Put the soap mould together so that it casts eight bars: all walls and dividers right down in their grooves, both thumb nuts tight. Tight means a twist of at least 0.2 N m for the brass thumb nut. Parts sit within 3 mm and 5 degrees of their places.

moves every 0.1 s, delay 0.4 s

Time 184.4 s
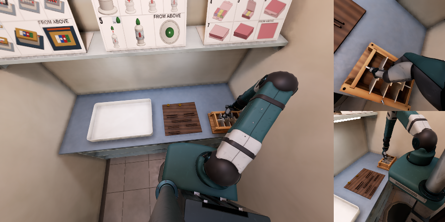C562 R620712348495585448518552584000t564532615i521543618m505536571e593576314

R487492500505489493500
R490495500504492495500
R495497501502495497500
hold
hold
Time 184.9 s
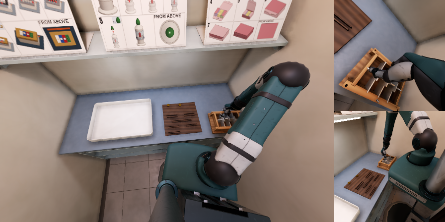C562 R616703349512591460511539591000t564532615i521543618m505536571e587564311

hold
R499500500t501499500i500502502
Rt495491504i501515507m500501510
Rt480476509i502531510m500512533
Rt468464509i503551506m500544551
Rt466465503i502545500m502564541
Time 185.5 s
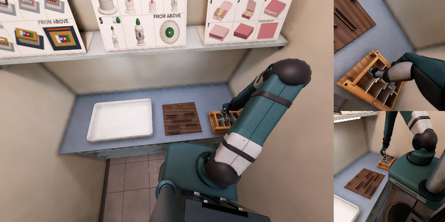C562 R613701349522591466503534594000t564532615i521543618m505536571e585562310

Rt469478499m501556520
Ri500512497m500531503
Rm500512499
hold
Ri500501500
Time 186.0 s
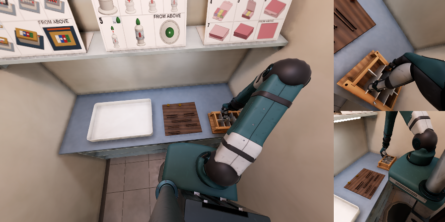C562 R613701349522591466503534594070t534498625i524593628m506574623e585562310

R496501502501500500500t500514501i500491501m500490500
R485501508502500500500t500516501i500488501m500488500
R471501515504499501500t500514500i500488500m500488500
R456501522505499502500t500512500i500490500m500488500
R447502527507498502500t500514500i500489500m500488500
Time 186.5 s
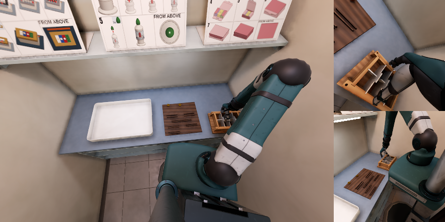C562 R613701349522591466503534594096t515488623i524605624m506606625e585562310

R443503529508498503500t500514500i500488500m500488500
R442503529507498504500t500510500i500489500m500488500
R441502530507498504500t500502500i500490500m500490500
R441502530508498505500t500502500i500495500m500495500
R440503530507498505500t499500500i500499500m500499500
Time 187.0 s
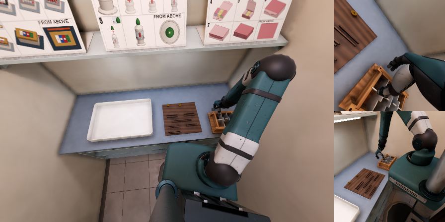C562 R596702358521594474501527596062t515510624i523587626m506587625e575562316

R441503530507497506500t500511498i500495499m500495499
R441503530507497506500t500502500i500498500m500499500
R441503530506498506500t501511498i500493499m500494499
R441503530506498507500t500496501i500501501m500501501
R447510526506498506500i500502500
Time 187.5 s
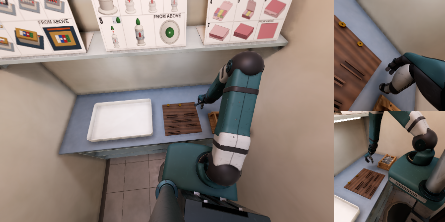C562 R569704373515598486496515599041t515519624i523574626m506574625e559565323

R461529518504498504500
R477542511502499502500m500501500
R490539505
R497528500501500501500
R499513499
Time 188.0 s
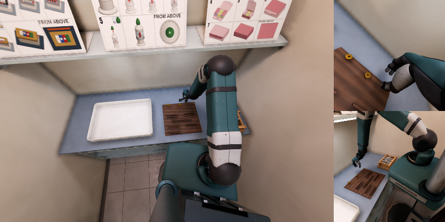C562 R536706390504600498490502599033t515523624i523572626m506572625e543572328

R500503500501500500500
R500500500
hold
hold
R500510500
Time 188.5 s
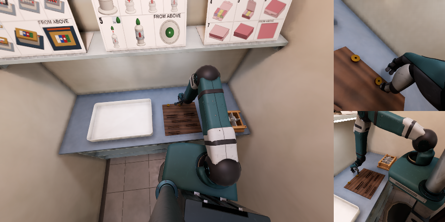C562 R530723393501600500489500599037t515521624i523573625m506573625e539587334

R500520500
R500523500
R500521500
R500518500
R500514500
R500508500
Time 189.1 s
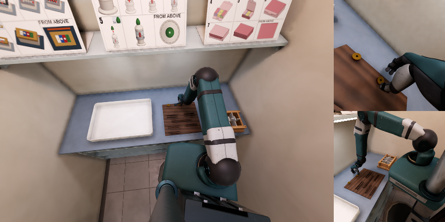C562 R530726393501600500489500599037t515521624i523573625m506573625e539591336

hold
hold
Rt500506500i500496500m500495500
hold
Ri500496500m500495500
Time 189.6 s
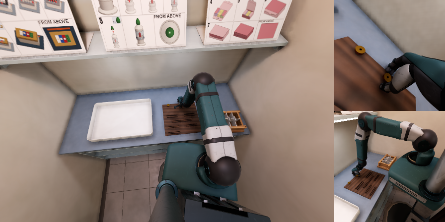C562 R530735393501600500489500599037t515520624i523573625m506573625e539599337

Rt500507500i500496500m500495500
Ri500496500m500495500
Rt500507499i500496500m500495500
Rt500509499i500496500m500494500
Ri500496500m500494500
